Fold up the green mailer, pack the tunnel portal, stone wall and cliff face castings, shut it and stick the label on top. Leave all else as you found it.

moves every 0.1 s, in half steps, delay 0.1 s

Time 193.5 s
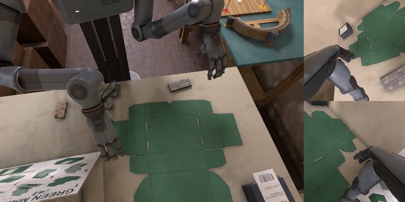C562 R468649295500600500535500407096t517487622i529606624m506607625r482607621e371613342 L557640369500600499465501594096t517513622i529394623m506393625r482393621e490644428

hold
R484500524500494500500t500506502i499494501m500494500r501494500
R461502561500486500500t500511502i499489501m500488500r501488500
R445502583500480500500t500512501i499488501m500488500r501488500
R440502587500478500500t500512500i499488500m500488500r501489500
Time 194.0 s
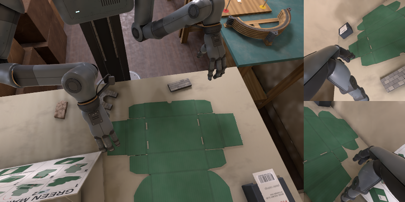C562 R463649304501600500542500409086t517495624i528597625m506598625r483598621e365614345 L558640368500600500465500594096t517513622i529394623m506393625r482393621e490644428

R441502589501478502500t500510500i499488500m500488500r501488500e418472547
R442504591501476502500t500511500i499490500m500489500r501489500e417460549
R456504569501482502500t500510500i500496500m500497500r501494500
R480502533t500501500i500499500m500498500r500499500
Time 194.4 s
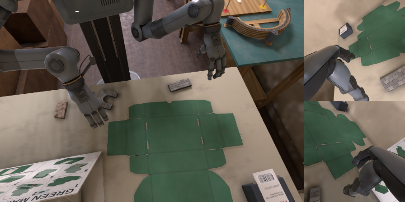C562 R449650324500600500557500418056t517511624i527583625m506584625r484583621e344607358 L557640369500600499465501594096t517513622i529394623m506393625r482393621e490645427

Rt500502500i500498500m500498500r500499500
Rt501513498i499491499m500494499
Rt500501500i500499500m500498500
R498500501500498500500
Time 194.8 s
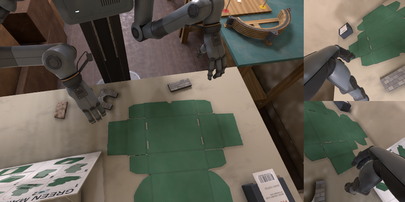C562 R448650325500600500558500418045t518518623i526578624m506581624r484582621e344606359 L558640368500600499465501594096t517513622i529394623m506393625r482393621e490644427

hold
Rm500501500
Le506502508
R502500499 Le516504521
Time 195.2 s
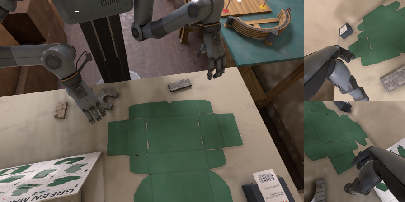C562 R448650325500600500558500419053t517512624i527581625m506582625r484582621e343606359 L557640369500600500465501594096t517513622i529394623m506393625r482393621e491645428

hold
hold
hold
hold
B500500498
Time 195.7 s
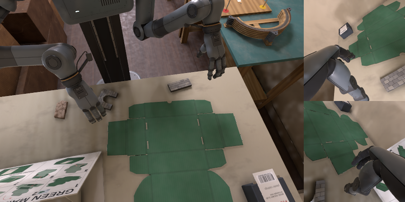C562 R448650325500600500558500419053t517512624i527581625m506582625r484582621e343606359 L557640369500600499465501594096t517513622i529394623m506393625r482393621e492645430

B500500492
B500500484
B500500474
B500500466
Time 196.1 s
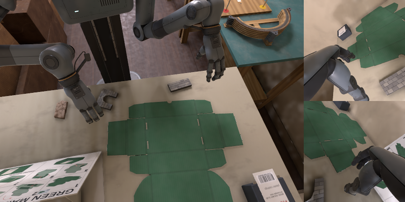C562 R445650325500600500556500417053t517512624i527581625m506582625r484582621e342606361 L556640365500600499468501595096t517513622i529394623m506393625r482393621e492645429

R497500499 L497498499 B500500458
B500500452
R498498501500502500500 L499500498 B500500446
B500500440
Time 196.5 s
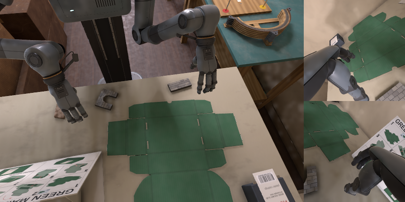C562 R430650325500600500544500410053t517512624i527581625m506582625r484582621e333606373 L545640350500600499481501598096t517513622i529394623m506393625r482393621e491645423

B500500434
B500500429
R498500501 B500500425
L498500501 B500500422
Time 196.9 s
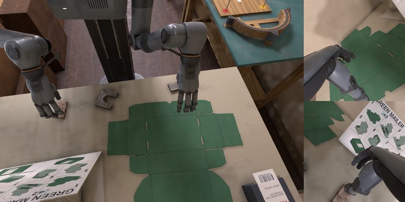C562 R408649329500600500524500403053t517512624i527581625m506582625r484582621e323606395 L525640330500600499501501600096t517513622i529394623m506393625r482393621e488645413

B500500419
B500500418
B500500417
B500500418
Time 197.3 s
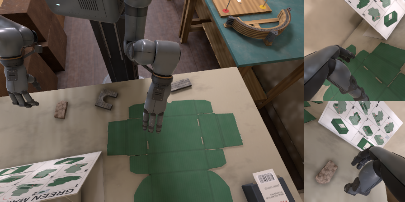C562 R383649341500600500500500400053t517512624i527581625m506582625r484582621e317606425 L497640313500600499525501597096t517513622i529394623m506393625r482393621e481645402

B500500419
B500500422
B500500424
B500500428
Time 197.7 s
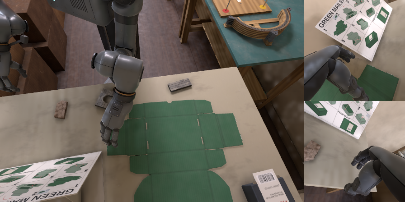C562 R359649360500600500473500404053t517512624i527581625m506582625r484582621e320606462 L462640302500600500550500586096t517513622i529394623m506393625r482393621e469645392

B500500433
B500500439
R502500499 B500500445
L502500499 B500500452
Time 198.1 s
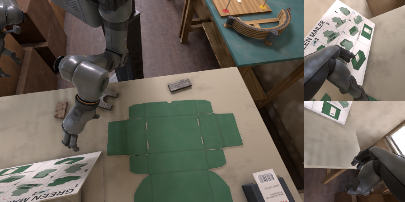C562 R347649375500600500457500410053t517512624i527581625m506582625r484582621e325606480 L439640301500600500564501576096t517513622i529394623m506393625r482393621e462645388

B500500459
L502500499 B500500466
B500500474
B500500483
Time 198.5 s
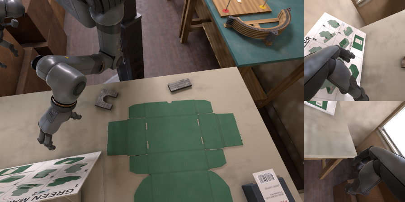C562 R341650386500600500446500416053t517512624i527581625m506582625r484582621e332606495 L423640302500600500573501568096t517513622i529394623m506393625r482393621e456645385

R501500497 L504500498 B500500491
B497500498
B489500500
B477500501
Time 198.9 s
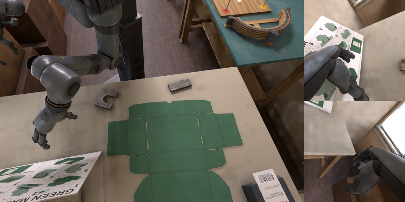C562 R340650389500600500444500417053t517512624i527581625m506582625r484582621e334606498 L420640302500600500575500566096t517513622i529394623m506393625r482393621e454645385

L505496507 B464500500
B454500500
B446500499
B441500499
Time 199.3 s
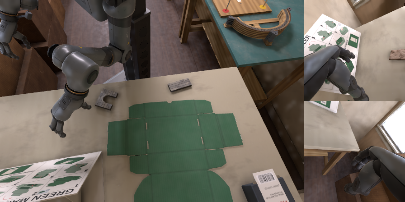C562 R353650400500600500444500417054t517512624i527581625m506582625r484582621e345606508 L433640314500600500575500566096t517513622i529394623m506393625r482393621e465645395

B438500499
B437500499
B439500499
B443500499
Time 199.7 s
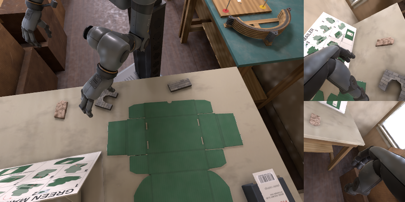C562 R374650419500600500444500417054t517512624i527581625m506582625r484582621e365606526 L454640332500600500575501566096t517513622i529394623m506393625r482393621e485645413

B450500499
B459500499
B469500500
B481500500
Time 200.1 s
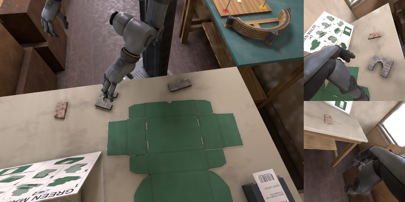C562 R391649434500600500444500417054t517512624i527581625m506582625r484582621e385606543 L470640347499600499575501566096t517513622i529394623m506393625r482393621e504645429

hold
B500500505
B501500514
B500500526
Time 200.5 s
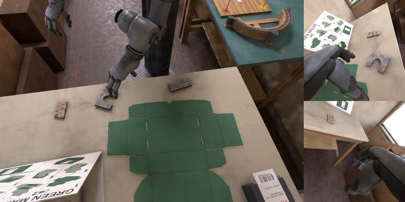C562 R392650433500600500445500416054t517512624i527581625m506582625r484582621e385606543 L472640347500600500574500567096t517513622i529394623m506393625r482393621e506645431

R504498500500498500500 B500500535
B500500543
L502500499 B500500550
R499500498 B500500557
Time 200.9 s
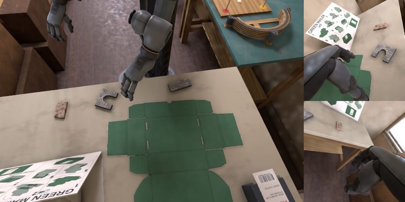C562 R398649423500600500455500411054t517512624i527581625m506582625r484582621e380606533 L487640346500600499567501574096t517513622i529394623m506393625r482393621e511645432

L502500499 B500500564
B500500569
R504500498 B500500574
R502500499 B500500577
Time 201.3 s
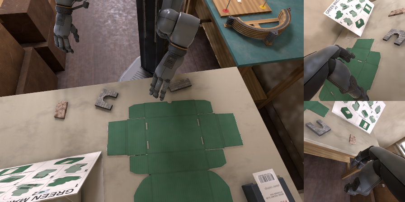C562 R414649403500600500476500403054t517512624i527581625m506582625r484582621e371606504 L518640349500600499548501588096t517513622i529394623m506393625r482393621e522645438

L500500500 B500500580
R500500500 B500500581
B500500581
B500500580
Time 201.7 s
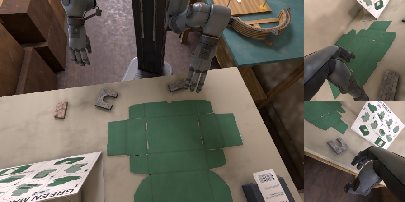C562 R432650388500600500497500400054t517512624i527581625m506582625r484582621e369606482 L545640357500600499529501596096t517513622i529394623m506393625r482393621e529645444

B500500578
B500500575
B500500571
B500500565
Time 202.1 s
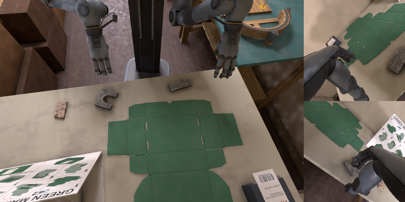C562 R455650376500600500521500402054t517512624i527581625m506582625r484582621e372606452 L573640373500600499505501600096t517513622i529394623m506393625r482393621e537645454

B500500558
R498500501 B500500551
L497500499 B500500543
B500500535
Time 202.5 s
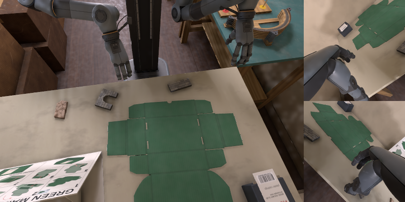C562 R475650371500600500539500408054t517512624i527581625m506582625r484582621e381606427 L592640390500600499487501599096t517513622i529394623m506393625r482393621e542645464

B500500526
R498500501 B500500517
L499500498 B500500507
hold
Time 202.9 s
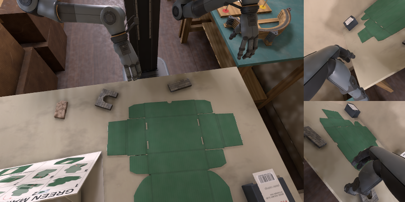C562 R482650371500600500544500410054t517512624i527581625m506582625r484582621e384606422 L597640396500600499481501598096t517513622i529394623m506393625r482393621e542645467

hold
hold
hold
hold
Le520504520
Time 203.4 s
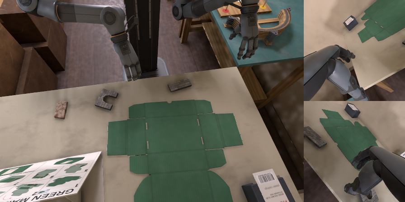C562 R481650371500600500544500410054t517512624i527581625m506582625r484582621e384606421 L596640395500600499481501598096t517513622i529394623m506393625r482393621e542645467

Le545506544
Le560502557
Le564498557
L500500500e564492557
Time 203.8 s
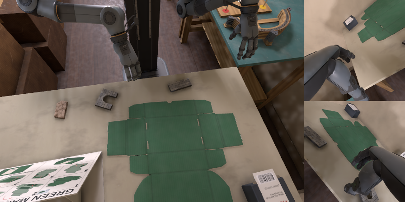C562 R481650371500600500544500410054t517512624i527581625m506582625r484582621e384606422 L596640395500600500481500598096t517513622i529394623m506393625r482393621e551646475

Le566486556
Le567480554
Le551482541
hold
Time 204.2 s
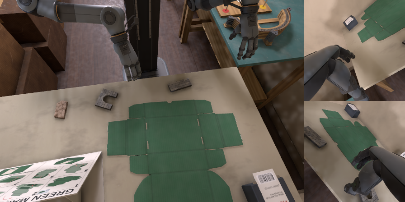C562 R481650371500600500544500410054t517512624i527581625m506582625r484582621e384606422 L596640395500600500481500598096t517513622i529394623m506393625r482393621e566643487

hold
hold
Ri500501500
Rt500493500i501510499m500504500r500501500
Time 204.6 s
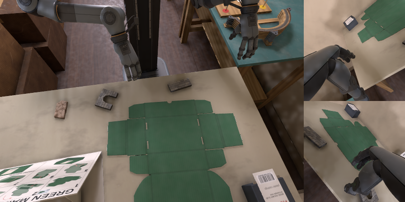C562 R481650371500600500544500410054t517512624i527581625m506582625r484582621e384606422 L596640395500600499481501598096t517513622i529394623m506393625r482393621e568642489

Rt499476498i503525495m500517498r499510499
Rt500463491i504535489m500530493r498525495
Rt500463485i503532486m500537487r496536489
Rt501474484i503524486m500532485r497534486
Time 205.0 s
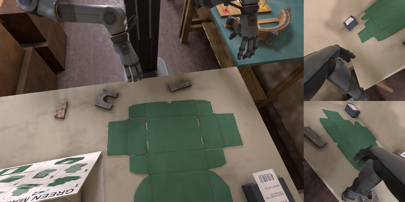C562 R481650371500600500544500410096t516489622i529606620m506599622r483594620e384606422 L596640395500600499481501598096t517513622i529394623m506393625r482393621e568642489

hold
Rr499512492
hold
hold
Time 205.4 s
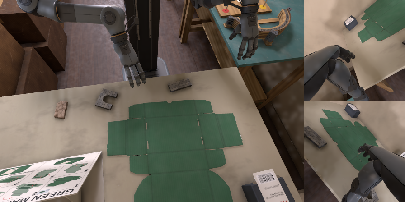C562 R481650371500600500544500410096t517464607i532629607m506630608r480628606e384606422 L596640395500600499481501598096t517513622i529394623m506393625r482393621e568642489

R494520472503516503500t500503502i500497503m500497503r500497503 L481504467512496503500t500497501i500503501m500503500r500503500
R485536445507530506500t500507507i499492508m500491508r501491508 L460512434525494507500t500492502i499508501m500509500r501509500
R468536442506536504500t500512510i499489510m500488510r501489510 L437516427523492503500t500489501i499511501m500512500r501512500
R450524456501538502500i499488509m500488509r501488509 L417518440513490499500t500493501i499511500m500512500r501512500
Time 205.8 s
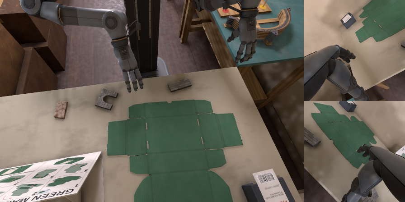C562 R480653365498600503533504406096t517466609i531626610m506627611r480627607e387609419 L592641389498600508479491597096t517510623i529398625m506397625r482397621e572642480

R436514473496538500500t500504503m500494504r501494504 L404518459503490497500t500496500i500504500m500505500r500505500
R433508481495536498500m500496502r500496502 L402518471498492495500t500496500i500503500m500504500r500503500
R435508481496536500500t499500500 L403522473496490495500
R439510476497538499500t500501500i500499500r500499501e488494516 L406528469495490498500t500498500m500501500
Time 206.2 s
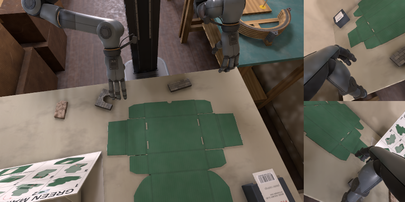C562 R467658358499600503505503400096t517475616i530615619m506617619r481616615e385610424 L572645379499599514471487595077t517501624i528407625m506407625r483407621e569643471

R440510474497538499500t500502500 L407532467492490501500t500490501i500506501m500504500r500501500e483504490
R441508476496536502500t500503500 L408534470492488501500t500499500i500501500m500501500e495500489
R449506483496532502500t500501500i500499500 L408536470489488500500t500493500i500504500m500502500e490500487
R459506487498524501500t500506503i500496502m500497501 L410534469487492499500t500503499i500497499m500498500e497498479
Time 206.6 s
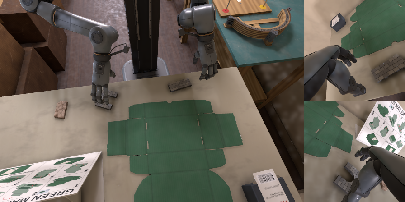C562 R454660352500600501477501403096t517477617i530614619m506615620r481615616e383609427 L552652372500600509463492593066t517494624i527412625m506411625r483409621e564644468

R477504493498514501500t500502501i500501500m500499500 L428528475489494500500e500498480
Rt500507502i500499500m500499500 L453520481492496501500
R500500500500500500500t500512503i500495502m500497501 L476510491i500499500
Rt500497499i500501500m500501500 L493502499
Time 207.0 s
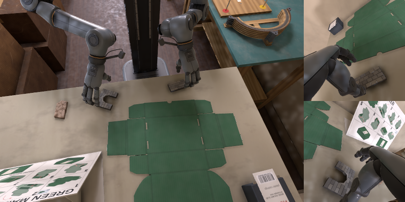C562 R448661350500600500465500406096t517483619i530612619m506614620r481615616e383609428 L535659366500600500458500591071t517497623i528409624m506409625r483409621e563644464

Rm500502500
hold
hold
hold
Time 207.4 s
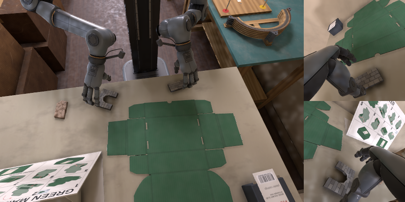C562 R448661350500600500465500406096t517479618i530613619m506615620r481615616e383609428 L535659366500600500458500591071t517497623i528409625m506409625r483409621e562644464

L502500499499500498500
hold
hold
R504530498t500504502i500497502m500497502r500497502 L496528506500514500500
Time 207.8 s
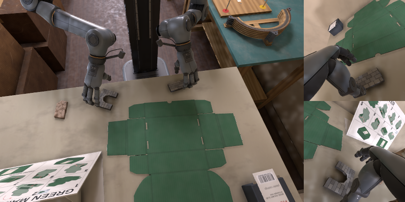C562 R448661350500600500465500406096t517479618i530613619m506615620r481615616e383609428 L535659366500600500458500591071t517497623i528409625m506409625r483409621e563644464

R505556498t500506503i499495503m500495503r501495503 L491554510500524500500
R506560499m500495503r501494503 L494560507501518502500
R503554501t500508503i500495502m500498501 L498554501
R500544500t500501500i500499500m500499500 L500540500
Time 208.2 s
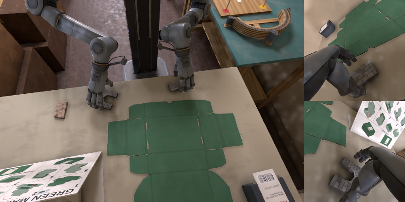C562 R449671350500600500465500406096t517485620i529609622m506610623r482610619e385613429 L534669367500600500470500595071t517497623i528409625m506409625r483409621e566644468

R498530501t500504501i500496502m500498501 L498524501
R501516502t500510502i500493502m500495501 L500510500
Rt500512503i500492503
Rr500496501
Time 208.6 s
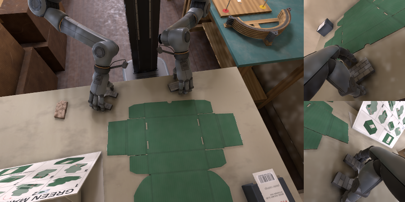C562 R449675350500600499465499406096t517489622i529603624m506610623r482609620e386616430 L534673367500600500470500595072t517497623i528409625m506408624r483409621e566644470

Rt500507502i500499500m500495501r500501500
R498512501i500498501m500494502r501493501 Lt500496500i500504500m500503500r500503500
R500504500t500512503i500495502m500492503 L500502500t500491500i499509500m500508500r501508500
R500496500t500518504i499489502m500486502r501489501 L500500500t500487500i499513500m500512500r501512500
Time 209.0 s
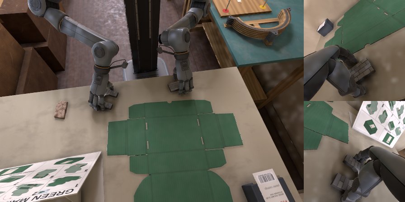C562 R449675350500600499465499406096t517491622i529602625m506610623r482604621e386616430 L534674367500600500470500595068t517495623i527411625m506409624r484411621e566644470

R500496500 Lt500488500i499512500m500512500r501512500
R499498503t501515503i499490501m500493500r500497500 L499500498500500500500t500490500i499512500m500512500r501512500
Rt501517503i500491501m500501500 L500500500t500491500i499512500m500512500r501512500
Ri500492501r500498500 Lt500504500i500502500m500511500r501512500
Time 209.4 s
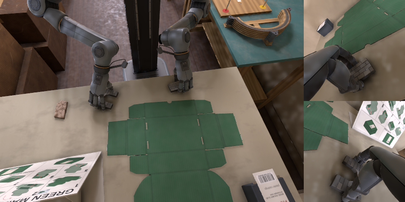C562 R449675350500600500465500406090t516492623i528598626m506599625r483599621e386615430 L534673367500600500470500595041t517483624i526425625m506425624r485426621e566644470

Ri500492501m500501500 Lt500498500i500501500m500499500r500501500
Rt502517503i500493500m500496500 Lt500490498i500503499m500497499r500500499
Lt500481497i499507498m500498499r500498500
Lm500502499r500502499
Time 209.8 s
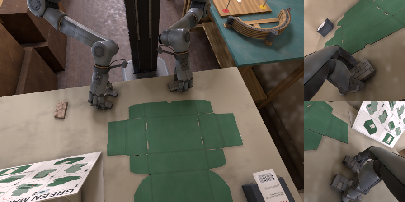C562 R449675350500600500466500406089t517493624i528598626m506599625r483600621e386615430 L534673367500600500470500595041t517483624i526427625m506426624r485428621e566644470

Lt501483497i499510498m500505499r500502499
R500498500 Lr500503499
R500484500e495490493 Lr500502499
R500468500
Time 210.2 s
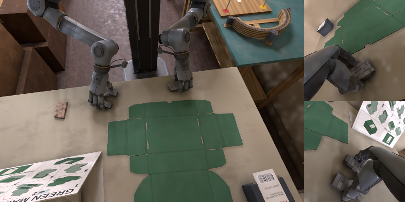C562 R449674350500600500466500406089t517494624i528598625m506599624r483600621e386615430 L534674367500600500470500595039t517482623i526427624m506427624r485427621e566644470

R499448498
R500438500t499515503i500492502 L500498500
R501458502 L500484500
L500466500
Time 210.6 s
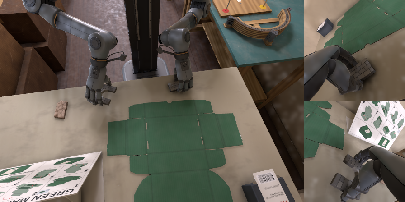C562 R449663350500600500466500406089t517494624i528598625m506599624r483600621e384612428 L534673367500600500470500595039t517482623i526427624m506427624r485427621e566644470

L500448500e504498483
L500438500
L500458500
R500498500
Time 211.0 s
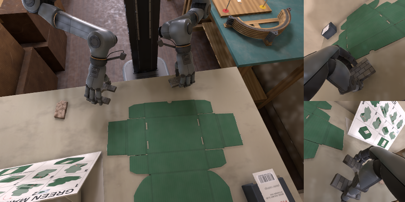C562 R449663350500600500465500406089t516493624i528598625m506599624r483600621e384611428 L534662367500600500470500595039t517482623i526427624m506427624r485427621e566644467

L500498500r500501500
hold
R498500496500498500500 L506500499500502500500
R486500484500484500500 L533502501500516500500
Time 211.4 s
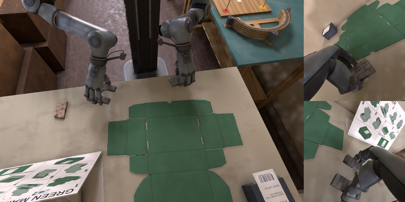C562 R449662350500600500466500406089t516493624i528598625m506599624r483600621e384611428 L534661367500600500470500595039t517482623i526427624m506427624r485427621e566644466

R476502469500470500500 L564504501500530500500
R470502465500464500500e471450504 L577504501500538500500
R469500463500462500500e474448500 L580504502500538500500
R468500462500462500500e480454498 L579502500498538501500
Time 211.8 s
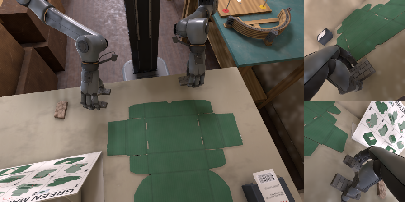C562 R443663344500600500487500401089t516493624i528598625m506599624r483600621e379604429 L548663367500600501492499600039t517482623i526427624m506427624r485427621e576641471

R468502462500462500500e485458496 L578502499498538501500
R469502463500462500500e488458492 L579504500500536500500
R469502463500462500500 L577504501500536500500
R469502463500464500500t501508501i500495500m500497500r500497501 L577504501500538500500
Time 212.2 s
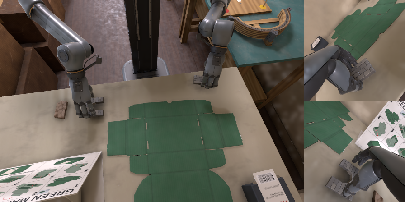C562 R436664334500600501521501402070t516507626i528591627m506596625r483597621e375592427 L567663367500600500524500597039t517482623i526427624m506427624r485427621e594631476

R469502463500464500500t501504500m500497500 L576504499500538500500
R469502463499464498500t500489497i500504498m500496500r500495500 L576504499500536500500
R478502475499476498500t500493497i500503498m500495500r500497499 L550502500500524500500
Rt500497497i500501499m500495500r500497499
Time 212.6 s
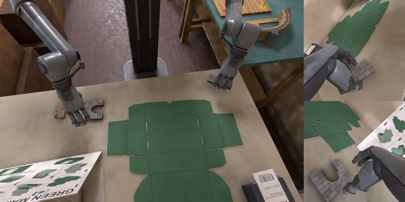C562 R430664327500600500542500409070t517505625i528591625m506593625r483593621e376587423 L582664366501600500546500589039t517482623i526427624m506427624r485427621e602624476

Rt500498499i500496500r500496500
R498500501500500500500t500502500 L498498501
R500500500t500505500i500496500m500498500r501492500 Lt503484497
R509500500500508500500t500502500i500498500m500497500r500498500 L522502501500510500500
